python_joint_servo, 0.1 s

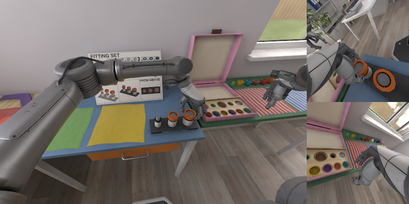R joints 115 122 -112 114 -110 72 -118, 442 -581 907, 0 0 -100, 71 -71 0, 50, tips 13 17 134, 25 84 135, 7 84 135, -11 44 71. L joints 94 13 -72 86 118 -63 -46, 477 -240 843, 0 0 -100, 64 76 0, 52, tips 13 -16 134, 25 -84 135, 6 -84 136, -11 -47 60. Torso joints 545. Base. Head -8 42. Camera 137 -15 1250, 74 -10 -67, -14 -99 0
right.servo_j([2.004, 2.127, -1.956, 1.997, -1.919, 1.249, -2.065])
right.gripper.move(0.050)
right.move_thumb(0.013, 0.017, 0.134)
right.move_index(0.025, 0.084, 0.135)
right.move_middle(0.007, 0.084, 0.135)
right.move_ring(-0.011, 0.044, 0.071)
left.servo_j([1.638, 0.229, -1.257, 1.495, 2.053, -1.092, -0.797])
left.gripper.move(0.052)
left.move_thumb(0.013, -0.016, 0.134)
left.move_index(0.025, -0.084, 0.135)
left.move_middle(0.006, -0.084, 0.136)
left.move_ring(-0.011, -0.047, 0.060)
torso.move(0.545)
base.move(0.000, 0.000, 0.000)
head.move(-0.139, 0.731)

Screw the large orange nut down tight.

right.gripper.move(0.051)
right.move_middle(0.008, 0.084, 0.135)
left.servo_j([1.637, 0.229, -1.258, 1.493, 2.054, -1.095, -0.797])
left.gripper.move(0.054)
left.move_thumb(0.013, -0.015, 0.133)
left.move_index(0.025, -0.086, 0.136)
left.move_middle(0.006, -0.086, 0.136)
left.move_ring(-0.011, -0.046, 0.060)
head.move(-0.136, 0.730)
